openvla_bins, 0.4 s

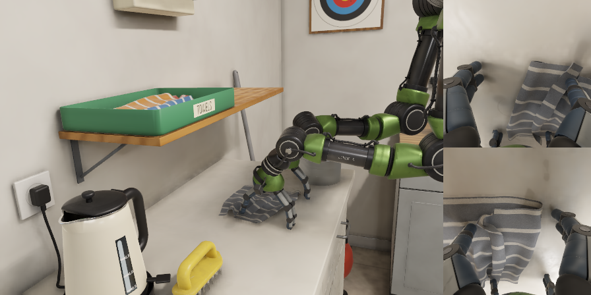R 214 148 1190, 7 96 25, 90 5 -43, 126, tips 0 -77 140, 12 63 147, -12 72 143. L 135 200 1021, 6 97 25, -84 -9 54, 126, tips 0 88 136, 12 -65 146, -12 -64 146. Base. Camera 482, -5 -96 -26

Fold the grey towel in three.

124 128 130 128 128 128 223 128 129 128 128 128 128 128 127 128 124 127 130 128 128 128 199 128 118 131 128 128 128 128 128 128 128 128 128
